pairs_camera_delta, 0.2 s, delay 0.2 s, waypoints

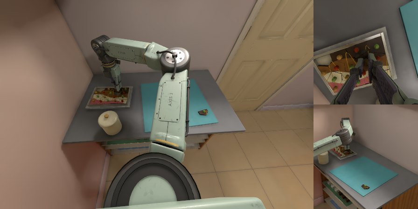R -245 -111 698, 0 63 77, 95 23 -19, 11. Base. Camera 540, 0 -64 -77

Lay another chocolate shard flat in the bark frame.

position x=-9 y=+3 z=+1 rotation rx=+0.0 ry=+1.5 rz=+1.7 grip=-2 | base forward=+0 left=+0 turn_left=+0.0
